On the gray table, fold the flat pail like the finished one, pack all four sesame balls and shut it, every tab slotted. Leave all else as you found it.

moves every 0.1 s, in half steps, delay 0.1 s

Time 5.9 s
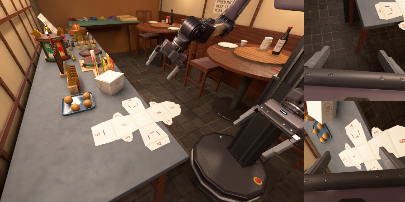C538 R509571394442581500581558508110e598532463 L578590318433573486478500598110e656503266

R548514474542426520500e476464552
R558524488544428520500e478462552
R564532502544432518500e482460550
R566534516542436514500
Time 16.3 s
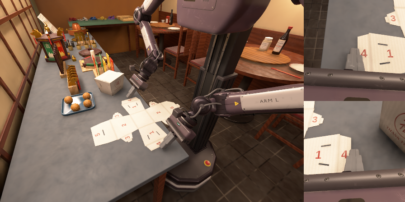C538 R468618408442573464446499584000e486528496 L512618327439573471458501591000e596528296

R506482498472498486500 L500482506528502516500
R504474496468500484500 L498474506532500518500
R506464492470500482500 L496464510530500518500
R508456488472500484500 L496456514528500516500
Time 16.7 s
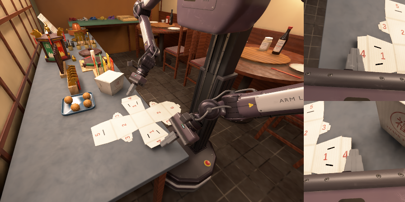C538 R468614408451570449447523582000e485520502 L512614328430570486459477588000e601520292

R512452482476500488500 L492450520524500512500
R514450478482500490500 L488450522518500510500
R514454476488500494500 L488456524510502506500
R510466482496500500500 L490468520502502502500
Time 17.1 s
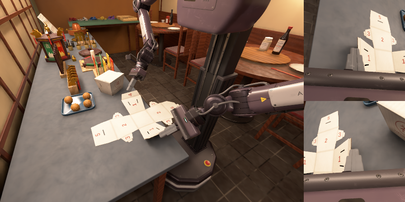C538 R470603404457565438450540577000e485513506 L510603332424565497462460583000e604513289

R502498500506500504500 L500498500494500498500
R492530518514498508500 L510528482486500494500
R488544526520498510500 L516542474480500488500
R486538528524500514500 L516538474476500486500
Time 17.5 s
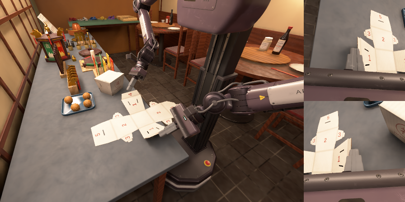C538 R470605405454567442448533579000e485513506 L511605331426567492461467586000e604514290

R486514530524500514500 L518514474476500486500
R488490530522500512500 L518490474478500488500
R492486518 L512486484486500494500
R498494506504500502500 L504494494
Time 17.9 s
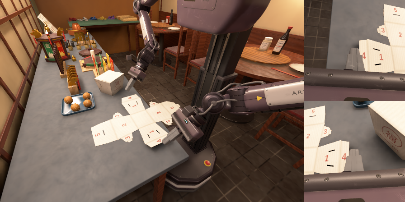C538 R467607411448572453446515583000e485515505 L514607325433572481459485590000e604515290

hold
hold
hold
hold
R522502466510500506540 L496502512500500500540
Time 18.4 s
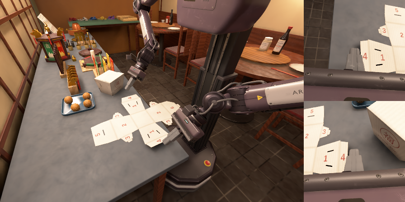C538 R466607411448572454446514583000e485514505 L514607325433572480459486590000e604515290

R540506430522500512540e504594428 L490504524500500500540
R548508416526502514540e510612400 L488506526500500500540
R546510418526502514540 L488506526500500500540
R544522422526500514540 L490508528498500500538
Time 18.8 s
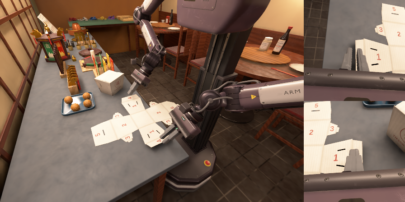C538 R473608399442573463446499584000e486530492 L512608328433572480459486590017e602519292

R536532428524500514540 L490514526
R524536452516500510530 L492528520
R512534478508500504500 L494536514e480526512
R504520496 L496526514496500498500
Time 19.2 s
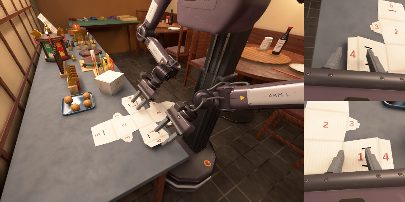C538 R480614384436573476447480582053e493547468 L509612333433572480459487590055e599525295

L494508516492500496500
L494502516490500494500
L494502512488500494500
L494504510482500490500
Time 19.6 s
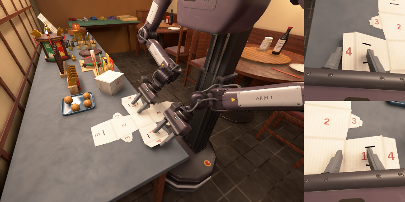C538 R481617383435572476447480582054e494548466 L508615336435573476458493591056e595530298

L494506512476500486500
L494504514480500488500
L494500514486500492500
L494490516
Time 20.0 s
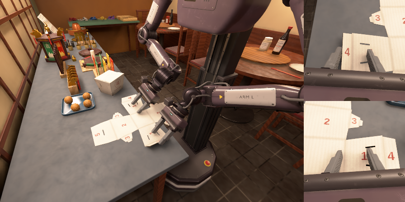C538 R481617383435572476447480582054e494548466 L507617338442573465458510590056e589537303

L492482520500502500500
L490484524510502506500
L490492524518500510500
L490504522516500510500
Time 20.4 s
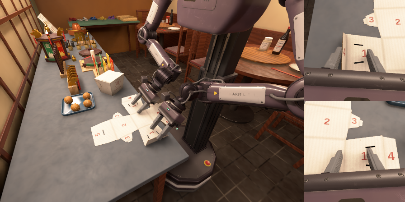C538 R481617383435572476447480582054e494548466 L505614342441573465458510590056e587539305

L490516522510500506500
L492520516502500502500
R500500504 L496518510498500498500
R496482520490500494500 L500512504
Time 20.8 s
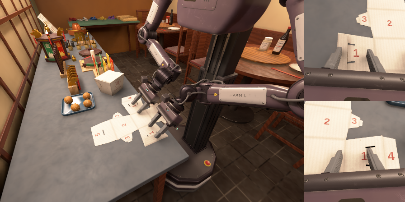C538 R481617383435572476447480582054e494548466 L503617346438573471458501591055e587540306

R488462538480500488500
R478462550474500486500
R472476558474500488500
R470486560474498488500
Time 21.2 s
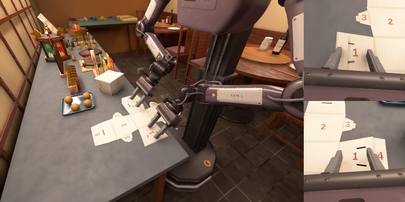C538 R478611390440573468446494584055e490541481 L503618346439573470458502591056e587541307

R472494554476498486500
R484518536484500490500
R496536516492500496500
R500528502
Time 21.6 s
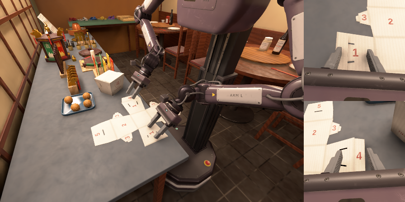C538 R472611401447572455446512583055e487526497 L503618346439573469458503591056e587541307

hold
hold
R502498502
hold
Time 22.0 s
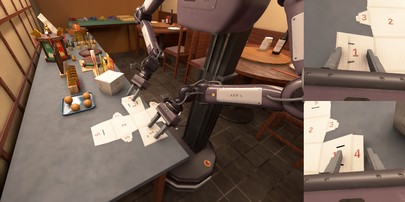C538 R472615401447572454446514583055e487527497 L503618346439573470458502591056e587541307

R504500496504500502500
R506502490510502504500
R508502488510502506500
R508502488512500508500
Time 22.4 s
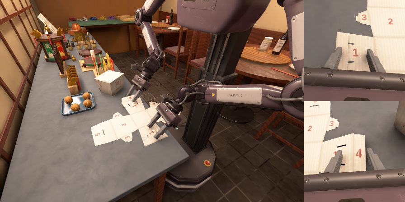C538 R473615400446573458447509584055e488529495 L503618346439573469458502591056e587541307

R508504490520500510500
R508504490526500514500
R510504488522498512500
R512502486514498508500
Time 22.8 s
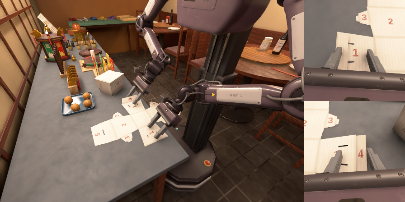C538 R474616399439573470447491584055e489536488 L503618346439573469458503591056e587541307

R512492484
R512484482498500498500
R512486480486500492500
R512494478480500490500
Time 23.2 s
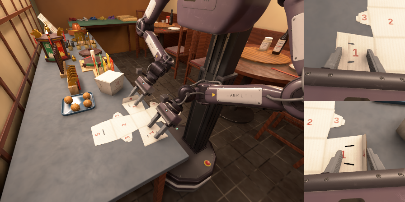C538 R476614395439573471447489584055e490540482 L503618346439573470458502591056e586541307

R512504480484500492500
R512514480492500496500
R510520486e500508484
R504518490502500500500 L500504500
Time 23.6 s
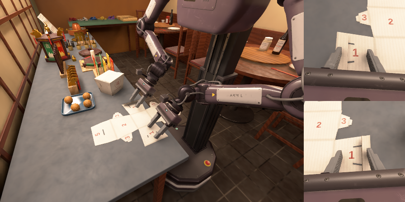C538 R478616391442573464447499585055e491540484 L503618346439573469458502591056e587541307

R492512490 L492504494
R482504486 L482504486
R472504480 L472504480
R466504476498498500500 L468504478
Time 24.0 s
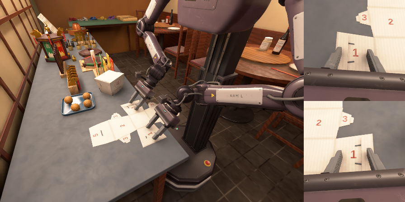C538 R476618388441573465447498585055e490541481 L500618344439573470458502591056e586540307

R470504478 L472504478
R476504482 L478504482
R486504490500498498500 L486504488
hold
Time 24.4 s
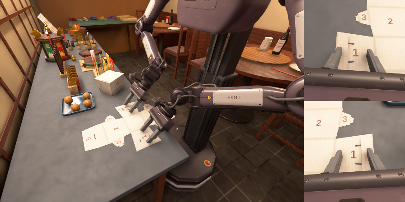C538 R470618384441573465446498584055e489541479 L495618340439573470458502591056e585539305

hold
hold
R496482512496500498500 L506482490504500502500
R490458526494500496500 L512460478506502504500
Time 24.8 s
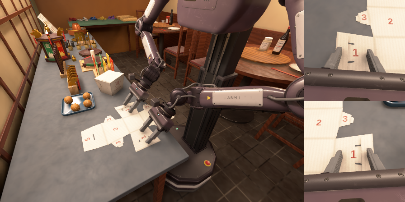C538 R470618384442573464446498584055e488540479 L494618340439573470458502591055e585539305

R486440534492500496500 L518444470506502504500
R482436532492500498460 L516442468506500504460
R456452514498500500460 L492452460504500502460
R430472490502502502460 L464466454500500500460
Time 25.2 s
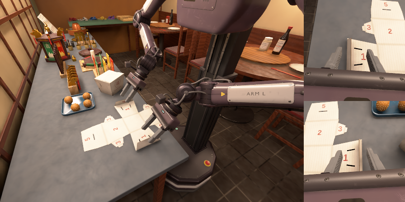C538 R465605390444573461446504584055e486532490 L497606333437573474458497591055e592531297

R426496462506506500500 L440490452496496496500
R438516442508508496460 L426512458496492492460
R460526426506512492464 L424528482502486490463
R482534420506516492500 L430538502506482490500
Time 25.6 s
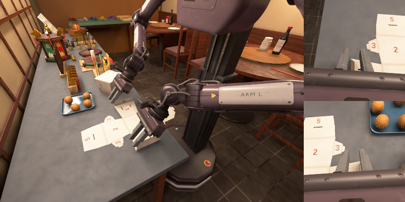C538 R450606380443575467450500587015e483533485 L483606323441575470454500589016e588530296

R496542430504514494500 L452548512504486492500
R502550450502508496500 L474552512502492496500
R502544474500504498500 L490544510
R504530494 L498530506500500500500
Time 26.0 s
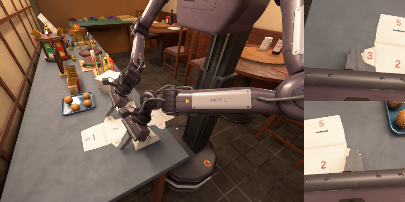C538 R449616366444579474458500591000e485543467 L473617325448579467446500584000e577539305

R504514502 L502514502
R502506502
R502506502
hold
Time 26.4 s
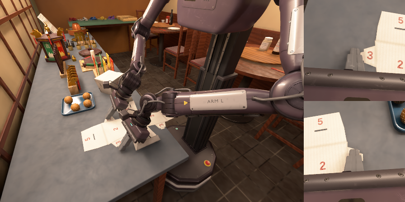C538 R449618366443578474459500591000e485543464 L473619325448578467446500584000e575540306

L500506502
L496504508
L494502512
L492500514
hold
L498498504
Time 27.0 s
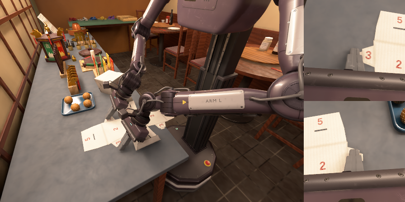C538 R449618366443578474459500591000e485544464 L472619326448579466446500584000e574540307

L498494506
L498490508
L496490510
L494492512
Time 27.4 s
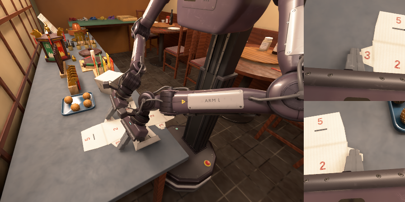C538 R449618366443578474459500591000e485544464 L472618326448579466446500584000e574540307

L492494514
L492500514
L494506512
L496512508
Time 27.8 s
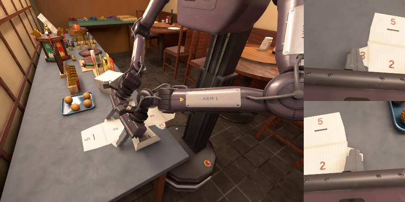C538 R449618366443578474459500591000e485544464 L470617329448579467446500584000e573541307

R500504506 L498514506
R492494528
R484484548
R486494540
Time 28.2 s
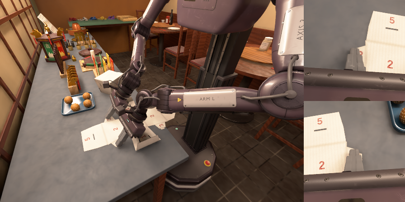C538 R448618368444579474459500591000e485543467 L469618330448578467446499584000e571541308

R494512522
R500514508
hold
hold
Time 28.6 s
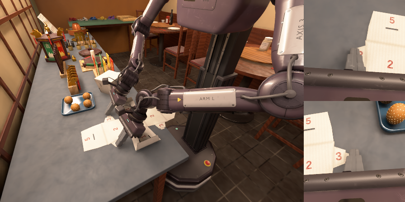C538 R446619374444579474458500591000e485541471 L469618330448578467446500584000e571541308

R504500494
R506500488
R506500488
R504498492
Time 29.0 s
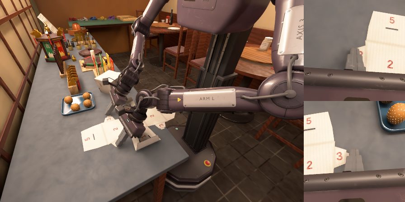C538 R446619373444579474459500591000e485542470 L469618330448578467446500584000e571541308

R502496494500500500500
R502492494
R504490492
R504490490
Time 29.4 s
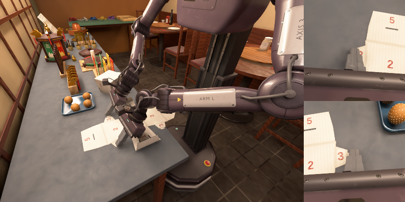C538 R446618373444579475459499591000e485542470 L469618330448578467446500584000e571541308

R506492488
R506494486
R506500486
R506506488
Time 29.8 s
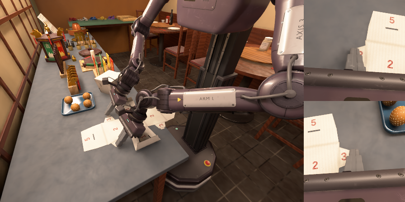C538 R447617371444579475459500591000e485542469 L469618330448578467446500584000e571541308

R504510492
R504512494 L504504500
R502508498 L508492494
L516476492
